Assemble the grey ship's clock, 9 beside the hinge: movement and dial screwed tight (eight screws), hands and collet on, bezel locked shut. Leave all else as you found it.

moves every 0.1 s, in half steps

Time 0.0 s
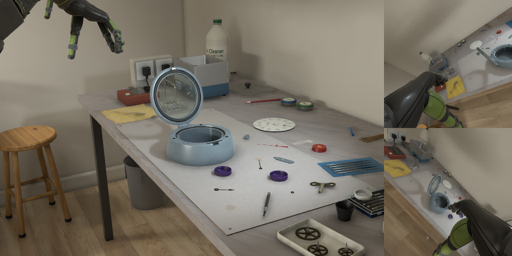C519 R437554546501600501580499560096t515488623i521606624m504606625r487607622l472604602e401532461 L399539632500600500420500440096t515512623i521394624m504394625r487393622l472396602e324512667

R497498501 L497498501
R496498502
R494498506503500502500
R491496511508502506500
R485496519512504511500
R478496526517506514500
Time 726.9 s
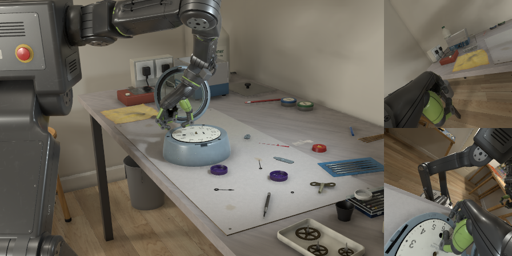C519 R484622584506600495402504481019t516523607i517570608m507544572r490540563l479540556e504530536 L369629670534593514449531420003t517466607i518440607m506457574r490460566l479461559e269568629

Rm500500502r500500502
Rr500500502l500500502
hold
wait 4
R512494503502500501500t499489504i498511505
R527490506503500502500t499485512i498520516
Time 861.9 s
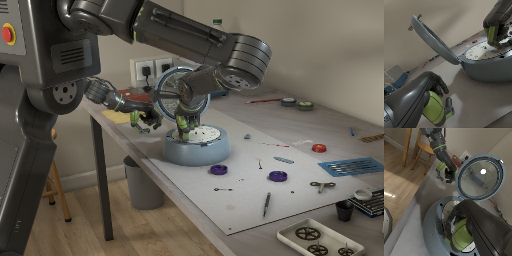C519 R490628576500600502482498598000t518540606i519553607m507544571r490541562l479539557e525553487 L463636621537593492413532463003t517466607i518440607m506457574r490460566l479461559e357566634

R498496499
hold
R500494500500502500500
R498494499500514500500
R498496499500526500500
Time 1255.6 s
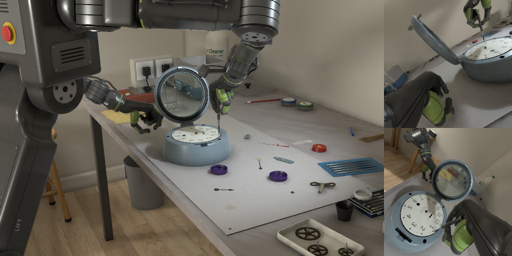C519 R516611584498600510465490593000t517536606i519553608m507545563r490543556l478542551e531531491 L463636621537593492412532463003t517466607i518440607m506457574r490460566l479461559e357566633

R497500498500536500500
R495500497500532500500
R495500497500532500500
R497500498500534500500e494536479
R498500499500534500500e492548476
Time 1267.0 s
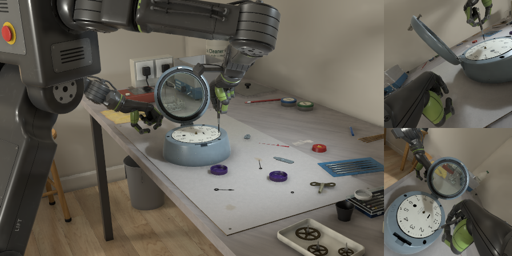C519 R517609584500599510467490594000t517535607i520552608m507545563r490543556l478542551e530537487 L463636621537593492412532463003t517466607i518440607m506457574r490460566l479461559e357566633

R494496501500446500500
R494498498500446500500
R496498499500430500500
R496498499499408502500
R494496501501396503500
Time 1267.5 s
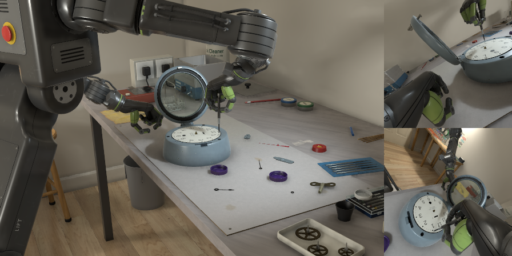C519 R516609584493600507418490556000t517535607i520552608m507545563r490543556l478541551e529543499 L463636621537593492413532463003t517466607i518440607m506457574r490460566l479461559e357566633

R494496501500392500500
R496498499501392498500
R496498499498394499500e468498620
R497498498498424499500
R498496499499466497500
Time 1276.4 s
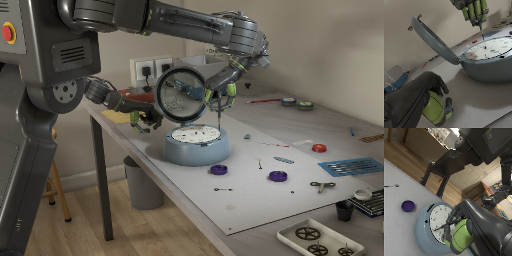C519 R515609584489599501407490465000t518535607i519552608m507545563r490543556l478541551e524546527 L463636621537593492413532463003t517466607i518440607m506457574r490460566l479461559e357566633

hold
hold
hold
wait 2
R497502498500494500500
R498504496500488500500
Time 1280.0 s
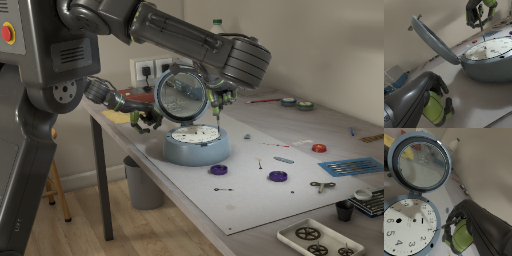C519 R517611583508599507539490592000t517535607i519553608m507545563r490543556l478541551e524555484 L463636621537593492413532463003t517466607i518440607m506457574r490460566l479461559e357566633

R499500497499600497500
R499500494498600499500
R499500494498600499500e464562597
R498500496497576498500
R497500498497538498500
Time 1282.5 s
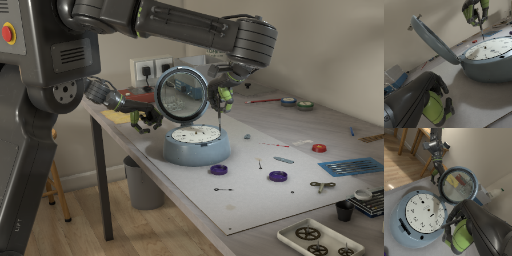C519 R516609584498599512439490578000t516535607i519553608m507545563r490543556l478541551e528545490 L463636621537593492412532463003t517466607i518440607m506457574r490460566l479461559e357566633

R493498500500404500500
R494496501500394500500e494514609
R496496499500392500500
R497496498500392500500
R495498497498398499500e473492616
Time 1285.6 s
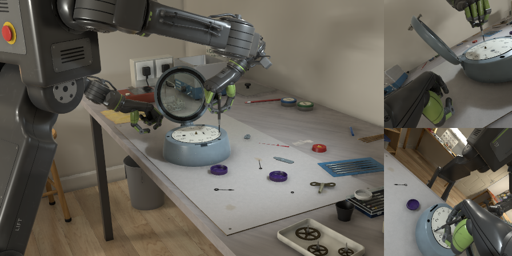C519 R515610583488599500413489452000t516535607i519553608m507545563r490543556l478541551e522548529 L463636621537593492413532463003t517466607i518440607m506457574r490460566l479461559e357566633

hold
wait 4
R497500498
R497502498
R497500498500508500500
R498500499500522500500
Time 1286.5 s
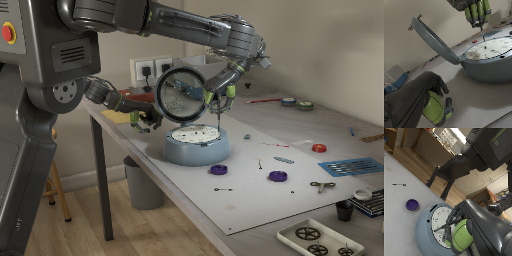C519 R515611583488599500411489457000t516535606i519553608m507545563r490543556l478541551e522548529 L463636621537593492413532463003t517466607i518440607m506457574r490460566l479461559e357566633

R498500499500546500500
R498500499500568500500e520504434
R499500497500586500500t503513493i503488492
R499500497500596500500
R500498500501598498500e514496392
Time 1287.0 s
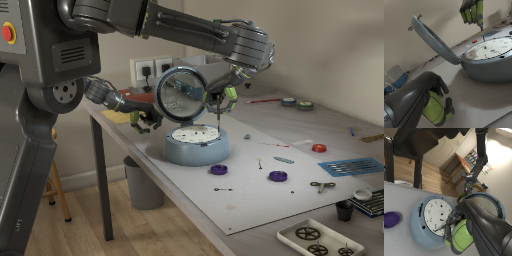C519 R515611583492599508404490527000t517535606i519553608m507545563r490543556l478541551e527549509 L463636621537593492413532463003t517466607i518440607m506457574r490460566l479461559e357566633

R500498500501600498500
R500498500502596501500
R500500500502590501500e503470430
R498500499501578498500
R498498499501562498500
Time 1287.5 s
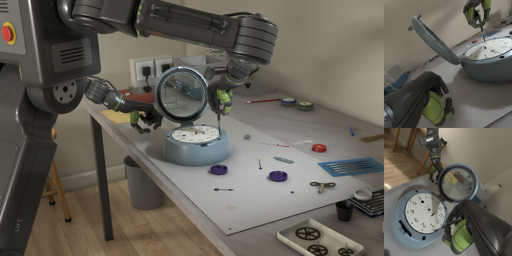C519 R516611584501599511453490588000t517535606i519553608m507545563r490543556l478541551e529543488 L463636621537593492413532463003t517466607i518440607m506457574r490460566l479461559e357566633

R496498499502554501500
R496498499502552501500e494506479
R496498499500554500500e487532479
R497498501500558500500e482550483
R499498502501560498500e478560490
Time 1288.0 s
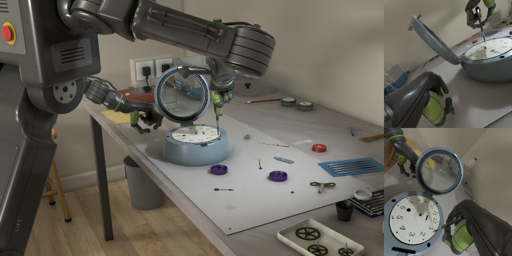C519 R516611584506599510502490599000t517535606i519553608m507545563r490543556l478541551e526547482 L463636621537593492412532463003t517466607i518440607m506457574r490460566l479461559e357566633

R500500500499568497500e474568502
R503500499499584497500
R503500499501598498500
R502500501501602498500
R500500500498600499500
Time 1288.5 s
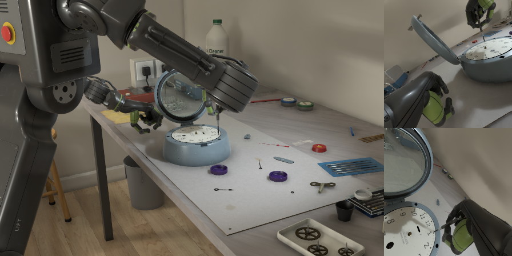C519 R517611583512599503575489565000t517535606i519553608m507545563r490543556l478541551e518567490 L463636621537593492413532463003t517466607i518440607m506457574r490460566l479461559e357566633

R500500500498602499500e456566603
R498500499497578498500
R497500498497538498500
hold
hold
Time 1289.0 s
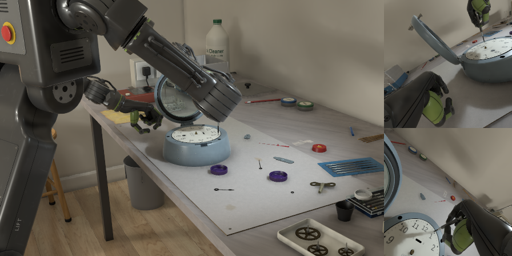C519 R517611583512599497596489526000t517535606i519553608m507545563r490543556l478541551e511577505 L463636621537593492413532463003t517466607i518440607m506457574r490460566l479461559e357566633

hold
R498496499503500499500
R498492499506492499500
R501490498504456501500
R501492498502416501500e544442412
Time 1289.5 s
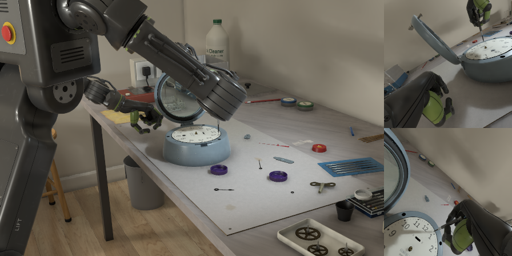C519 R517610584512599502588488546000t517535606i519553608m507545563r490543556l478541551e513574501 L463636621537593492413532463003t517466607i518440607m506457574r490460566l479461559e357566633

R499494497502396501500e548422400
R498494496502392501500
R497496498501396503500
R497496501502402501500e532416463
R499494502503418502500e531418489
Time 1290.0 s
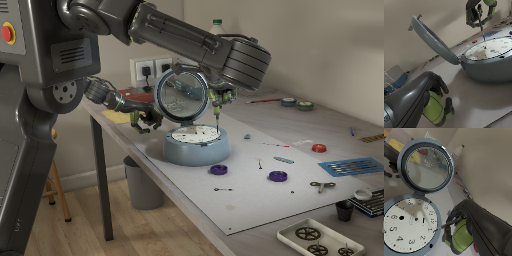C519 R516610583505599510514489598000t517535606i519553608m507545563r490543556l478541551e524553481 L463636621537593492413532463003t517466607i518440607m506457574r490460566l479461559e357566633

R502492501503436502500e526432505
R502494501502446501500e521444516
R500496500500450500500
R500494500500448500500
R497496501502444501500
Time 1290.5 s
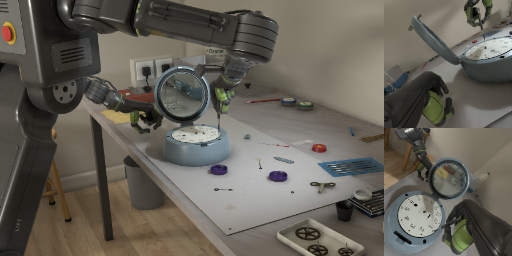C519 R517610584499599511464489593000t517535606i519553608m507545563r490543556l478541551e528541485 L463636621537593492412532463003t517466607i518440607m506457574r490460566l479461559e357566633

R496496502502442501500
R494498501500440500500
R496496499500424500500
R496496499502404501500
R494496501502394501500e494516614
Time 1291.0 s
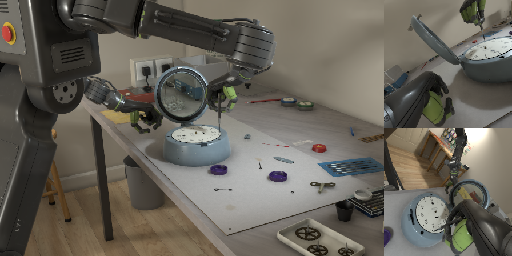C519 R516609584491599509412488545000t517535606i519553608m507545563r490543556l478541551e528547498 L463636621537593492412532463003t517466607i518440607m506457574r490460566l479461559e357566633

R494498501500392500500
R496498499498392499500
R497498498498394499500e470492624
R497496498498428499500
hold
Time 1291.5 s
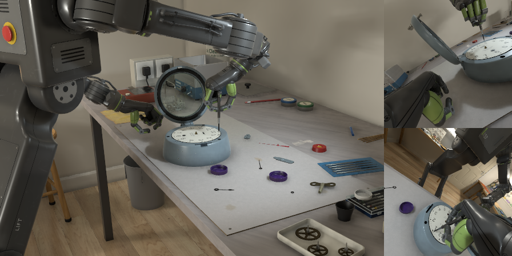C519 R515609584487599499407487466000t517535606i519553608m507545563r490543556l478541551e523547527 L463636621537593492413532463003t517466607i518440607m506457574r490460566l479461559e357566633

R501498496499494497500
hold
hold
hold
hold
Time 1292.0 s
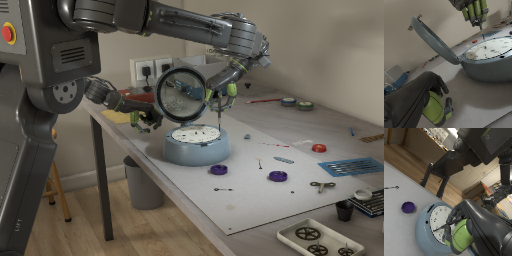C519 R515609584488599499407488466000t517535606i519553608m507545563r490543556l478541551e523547528 L463636621537593492413532463003t517466607i518440607m506457574r490460566l479461559e357566633

hold
hold
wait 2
R498498499502534501500
R498498499504566501500
R501498496503580499500
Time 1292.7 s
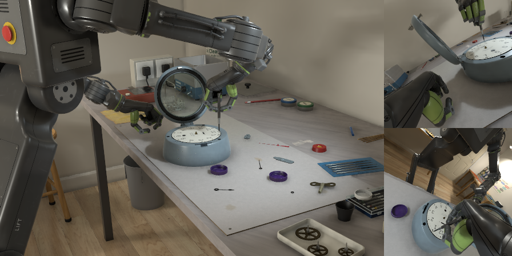C519 R515609584488599504401489495000t517535606i519553608m507545563r490543556l478541551e525548520 L463636621537593492413532463003t517466607i518440607m506457574r490460566l479461559e357566633

R501496496502582501500e519498410
R501496498500582500500
R500496500500576500500
R497496501502546501500
R497498498502516501500
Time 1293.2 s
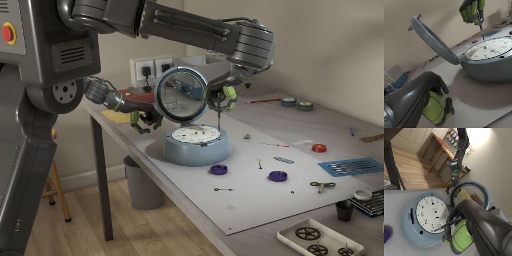C519 R516609584492599510415488551000t517535606i519553608m507545563r490543556l478541551e528547499 L463636621537593492413532463003t517466607i518440607m506457574r490460566l479461559e357566633

hold
hold
hold
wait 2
Rt503513494i503487491
hold
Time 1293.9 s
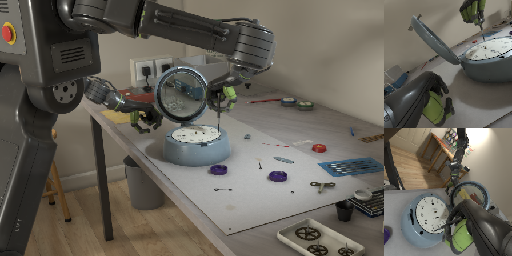C519 R516609584492599510415488551000t517535607i519553608m507545563r490543556l478541551e528547499 L463636621537593492413532463003t517466607i518440607m506457574r490460566l479461559e357566633

hold
hold
hold
R497496501
hold
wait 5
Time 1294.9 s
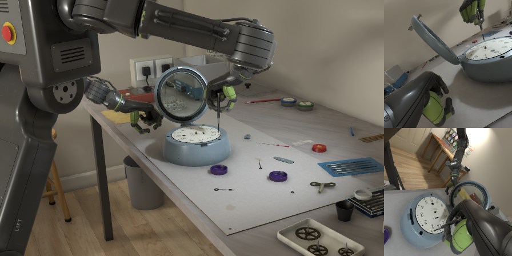C519 R516609584492599510415488551000t517535607i519553608m507545563r490543556l478541551e528547499 L463636621537593492413532463003t517466607i518440607m506457574r490460566l479461559e357566633

R498502499501496498500
R498506499501494498500
R498504499500496500500
hold
R498498499
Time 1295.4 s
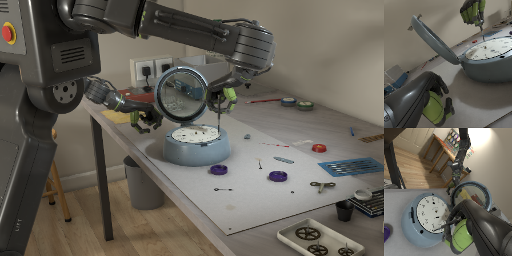C519 R516610584492599510414488549000t517535607i519553608m507545563r490543556l478541551e528548500 L463636621537593492413532463003t517466607i518440607m506457574r490460566l479461559e357566633

R498498499
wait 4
R498500499
hold
R498500499500508500500
R498500499500522500500
R499500497498548499500
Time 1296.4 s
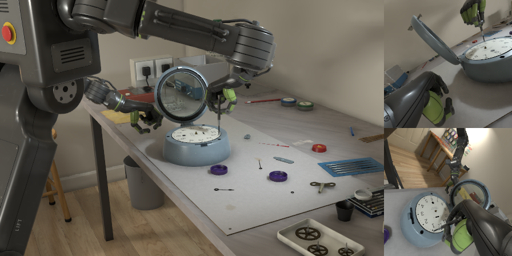C519 R516611584493599511418488555000t517535607i519553608m507545563r490543556l478541551e528548498 L463636621537593492413532463003t517466607i518440607m506457574r490460566l479461559e357566633

R499500497499568497500e503476445
R499500497501568498500
R499500497500558500500e502476465
R499500497500550500500
R498502499501548498500
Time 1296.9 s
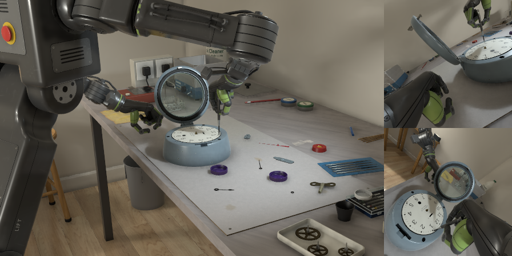C519 R517611584500599512460489591000t518535607i519553608m507545563r490543556l478541551e529541486 L463636621537593492413532463003t517466607i518440607m506457574r490460566l479461559e357566633

R497502498500550500500e496502481
R495500497500550500500e489526481
R497502498500550500500e483546482
R498502499500550500500e482552488
R498502499498564499500e474570495
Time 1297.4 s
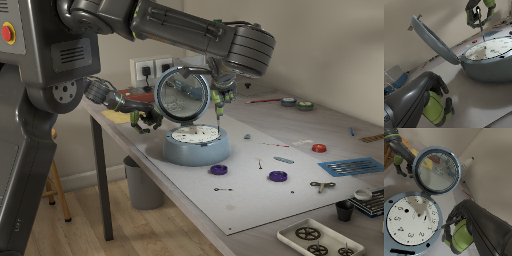C519 R516611584505599512504488599000t518535607i519552608m507545563r490543556l478541551e526548481 L463636621537593492413532463003t517466607i518440607m506457574r490460566l479461559e357566633

R498504499498584499500
R501504498499600497500
R501502498499606497500
R498504499499606497500
R497504498498608499500
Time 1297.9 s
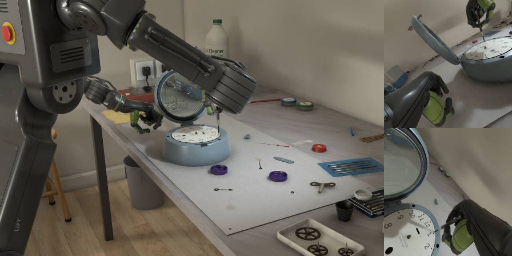C519 R517611584513599504580487559000t518535607i519553608m507545563r490543556l478541551e517570494 L463636621537593492413532463003t517466607i518440607m506457574r490460566l479461559e357566633

R495502497498584499500
R495502497497540498500
hold
R499502494497502501500
hold
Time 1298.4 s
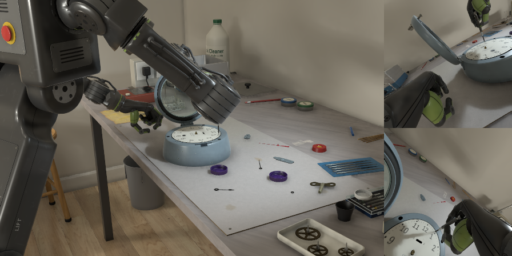C519 R517611583514599499596487526000t518535607i519552608m507545563r490543556l478541551e511577505 L463636621537593492413532463003t517466607i518440607m506457574r490460566l479461559e357566633

R499500497
R500496500496500502500
R502492501496476502500
R501492498499434502500e539456437
R501494496500404500500e551432406
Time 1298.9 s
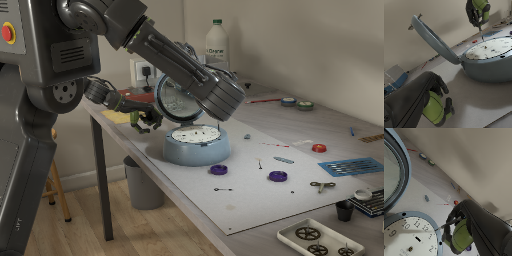C519 R517610584513599500588489547000t518535607i519552608m507545563r490543556l478541551e514573500 L463636621537593491413532463003t517466607i518440607m506457574r490460566l479461559e357566633

R499494494500394500500
R497494498501396503500
R497496501501404503500
R499496502502412501500e528424468
R500494500502424501500
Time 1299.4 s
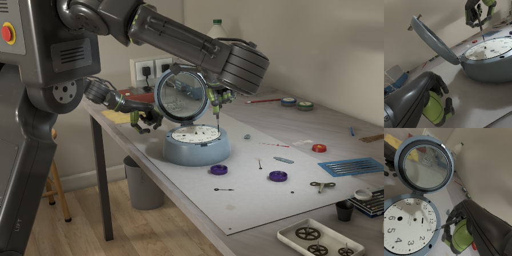C519 R516610584508599509516490598000t518535607i519552608m507545563r490543556l478541551e524553482 L463636621537593492413532463003t517466607i518440607m506457574r490460566l479461559e357566633

R501494498502436501500t501513493
R498496499502440501500e517458514
R500496500502442501500
R502494501502444501500
R497496501500442500500
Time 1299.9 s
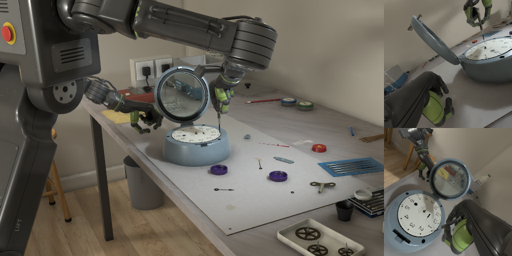C519 R517610584502599512461490592000t517535607i519552608m507545563r490543556l478541551e528545485 L463636621537593492412532463003t517466607i518440607m506457574r490460566l479461559e357566633

R496496502500440500500
R494496501499424502500e502516559
R493496500500406500500
R494496501502396501500
R494498501499392502500
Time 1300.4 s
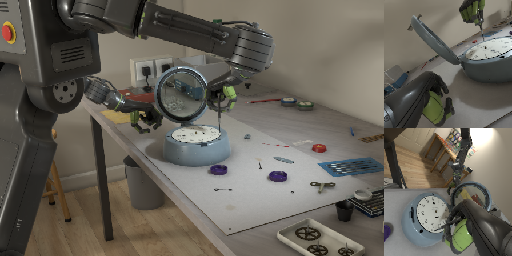C519 R516609584493599510409489539000t517535607i519552608m507545563r490543556l478541551e527549502 L463636621537593492412532463003t517466607i518440607m506457574r490460566l479461559e357566633

R496498499500392500500e483498626
R496498499500396500500
R497496498498430499500
R497496498498470499500
hold
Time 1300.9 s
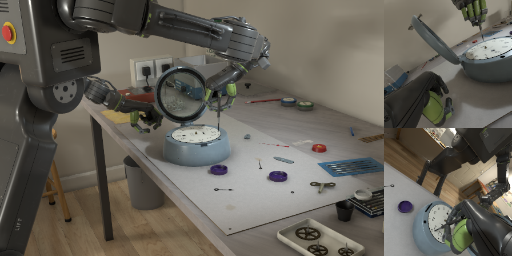C519 R515609584487599502406488469000t517535607i519552608m507545563r490543556l478541551e523549525 L463636621537593492413532463003t517466607i518440607m506457574r490460566l479461559e357566633

R499498497499500497500
hold
hold
R498498499
hold
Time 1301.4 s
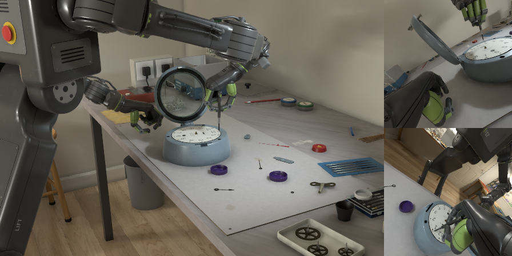C519 R515609584488599502405489469000t517535607i519552608m507545563r490543556l478541551e523549525 L463636621537593492413532463003t517466607i518440607m506457574r490460566l479461559e357566633

hold
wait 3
R498502496500504500500
R497506493500508500500
R497506493500506500500
hold
